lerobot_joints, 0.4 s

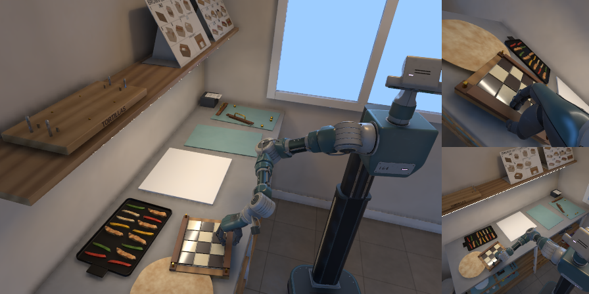R joints -43 48 34 112 18 -87 92, 253 -580 45, 1 -2 -100, -6 -100 2, 26, tips 15 25 125, 24 66 126, 7 67 125, -10 42 56, -22 41 51. Torso joints 796. Base. Camera 1090 -591 1009, -84 -4 -53, -6 100 3
{"j1.pos": -42.6, "j2.pos": 48.2, "j3.pos": 34.5, "j4.pos": 112.0, "j5.pos": 18.1, "j6.pos": -86.9, "j7.pos": 91.6, "grip.pos": 27, "thumb_x.pos": 15.1, "thumb_y.pos": 25.3, "thumb_z.pos": 124.6, "index_x.pos": 23.9, "index_y.pos": 66.2, "index_z.pos": 126.1, "middle_x.pos": 7.1, "middle_y.pos": 66.8, "middle_z.pos": 125.4, "ring_x.pos": -10.0, "ring_y.pos": 42.5, "ring_z.pos": 56.1, "little_x.pos": -21.7, "little_y.pos": 41.4, "little_z.pos": 51.3, "t1.pos": 796.4, "forward.pos": 0.0, "left.pos": 0.0, "turn_left.pos": 0.0}

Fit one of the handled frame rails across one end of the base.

{"j1.pos": -42.6, "j2.pos": 48.4, "j3.pos": 34.9, "j4.pos": 111.8, "j5.pos": 18.4, "j6.pos": -86.9, "j7.pos": 91.3, "grip.pos": 36, "thumb_x.pos": 15.2, "thumb_y.pos": 21.2, "thumb_z.pos": 124.5, "index_x.pos": 23.9, "index_y.pos": 71.5, "index_z.pos": 125.1, "middle_x.pos": 6.1, "middle_y.pos": 71.5, "middle_z.pos": 125.4, "ring_x.pos": -9.9, "ring_y.pos": 40.5, "ring_z.pos": 64.3, "little_x.pos": -21.7, "little_y.pos": 39.8, "little_z.pos": 56.0, "t1.pos": 796.4, "forward.pos": 0.1, "left.pos": 0.0, "turn_left.pos": 0.0}
